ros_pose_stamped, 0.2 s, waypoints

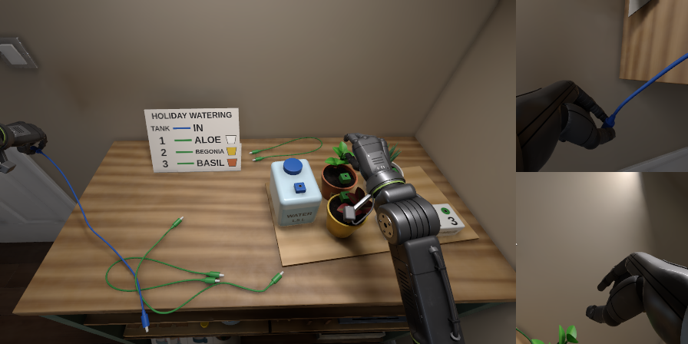R 528 -211 251, 85 4 -53, 51 20 84, 15, tips 12 20 105, 13 58 105, 5 37 62, -8 34 56, -18 33 50. L 638 615 161, 27 50 -82, -88 47 0, 3, tips 13 -28 104, 13 -51 106, 6 -37 56, -8 -35 49, -18 -34 45. Base. Head -1 48. Camera 133 0 607, 67 -1 -74, -2 -100 0
right_pose: {position: {x: 0.5279, y: -0.2112, z: 0.2514}, orientation: {x: 0.546, y: 0.683, z: 0.320, w: 0.365}}
right_gripper: {position: 0.0146}
right_thumb: {thumb_x: 0.0123, thumb_y: 0.0204, thumb_z: 0.1047}
right_index: {index_x: 0.0125, index_y: 0.0582, index_z: 0.1055}
right_middle: {middle_x: 0.0054, middle_y: 0.0370, middle_z: 0.0624}
right_ring: {ring_x: -0.0080, ring_y: 0.0341, ring_z: 0.0555}
right_little: {little_x: -0.0176, little_y: 0.0332, little_z: 0.0502}
left_pose: {position: {x: 0.6377, y: 0.6151, z: 0.1608}, orientation: {x: -0.490, y: 0.818, z: 0.154, w: 0.257}}
left_gripper: {position: 0.0029}
left_thumb: {thumb_x: 0.0129, thumb_y: -0.0284, thumb_z: 0.1044}
left_index: {index_x: 0.0133, index_y: -0.0509, index_z: 0.1063}
left_middle: {middle_x: 0.0059, middle_y: -0.0370, middle_z: 0.0556}
left_ring: {ring_x: -0.0084, ring_y: -0.0349, ring_z: 0.0493}
left_little: {little_x: -0.0180, little_y: -0.0342, little_z: 0.0448}
base: {forward: 0.0000, left: 0.0000, turn_left: 0.000}
head: {pan: -0.018, tilt: 0.829}

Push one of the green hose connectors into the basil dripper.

right_pose: {position: {x: 0.5279, y: -0.2121, z: 0.2512}, orientation: {x: 0.546, y: 0.682, z: 0.320, w: 0.365}}
right_gripper: {position: 0.0145}
right_thumb: {thumb_x: 0.0124, thumb_y: 0.0202, thumb_z: 0.1047}
right_index: {index_x: 0.0124, index_y: 0.0584, index_z: 0.1054}
right_middle: {middle_x: 0.0053, middle_y: 0.0369, middle_z: 0.0610}
right_little: {little_x: -0.0177, little_y: 0.0332, little_z: 0.0490}
left_pose: {position: {x: 0.6358, y: 0.6117, z: 0.1664}, orientation: {x: -0.491, y: 0.818, z: 0.156, w: 0.256}}
left_gripper: {position: 0.0000}
left_thumb: {thumb_x: 0.0134, thumb_y: -0.0336, thumb_z: 0.1033}
left_index: {index_x: 0.0141, index_y: -0.0450, index_z: 0.1048}
left_middle: {middle_x: 0.0058, middle_y: -0.0371, middle_z: 0.0552}
left_ring: {ring_x: -0.0085, ring_y: -0.0349, ring_z: 0.0498}
left_little: {little_x: -0.0177, little_y: -0.0342, little_z: 0.0449}
base: {forward: -0.0001, left: -0.0001, turn_left: 0.000}
